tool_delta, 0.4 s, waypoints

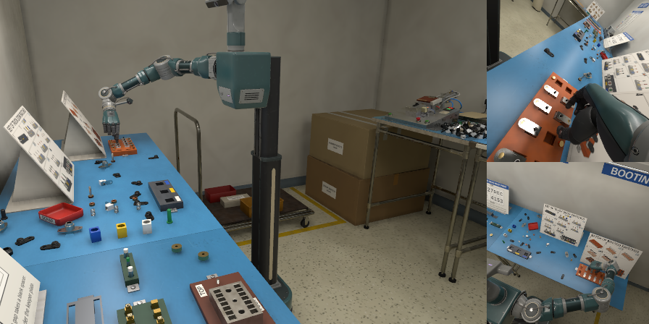R -614 435 1728, 0 100 -2, 40 -2 -92, 25, tips 15 17 124, 15 71 126, 6 43 73, -10 40 63, -21 40 58. Base. Camera 1389, 0 30 95, 100 -1 0

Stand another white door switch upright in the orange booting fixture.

R505605459503508450495t500505500i500500500m500500500r500500503l500500501 B500500500
